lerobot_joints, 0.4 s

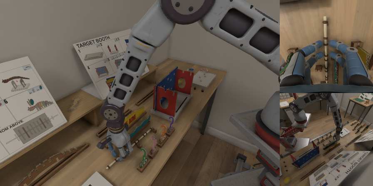R joints 20 56 99 0 26 36, 771 -196 803, 0 0 -100, 56 -83 -1, 17, tips 18 -17 147, 18 16 147, -18 17 146, -18 -17 146. Torso joints 495. Base. Camera 783 239 1387, -20 -81 -55, -97 25 -2
{"j1.pos": 20.1, "j2.pos": 56.2, "j3.pos": 98.6, "j4.pos": 0.3, "j5.pos": 25.5, "j6.pos": 35.5, "grip.pos": 13, "thumb_x.pos": 18.5, "thumb_y.pos": -16.6, "thumb_z.pos": 146.6, "index_x.pos": 18.4, "index_y.pos": 16.0, "index_z.pos": 146.8, "middle_x.pos": -18.4, "middle_y.pos": 16.7, "middle_z.pos": 146.3, "ring_x.pos": -18.4, "ring_y.pos": -16.8, "ring_z.pos": 146.4, "t1.pos": 495.1, "forward.pos": 0.0, "left.pos": 0.0, "turn_left.pos": 0.0}

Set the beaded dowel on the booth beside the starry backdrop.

{"j1.pos": 20.1, "j2.pos": 57.3, "j3.pos": 98.2, "j4.pos": 0.3, "j5.pos": 24.7, "j6.pos": 35.5, "grip.pos": 3, "thumb_x.pos": 18.5, "thumb_y.pos": -10.1, "thumb_z.pos": 146.6, "index_x.pos": 18.4, "index_y.pos": 9.7, "index_z.pos": 146.9, "middle_x.pos": -18.4, "middle_y.pos": 11.2, "middle_z.pos": 146.3, "ring_x.pos": -18.4, "ring_y.pos": -10.0, "ring_z.pos": 146.5, "t1.pos": 495.1, "forward.pos": 0.0, "left.pos": 0.0, "turn_left.pos": 0.0}
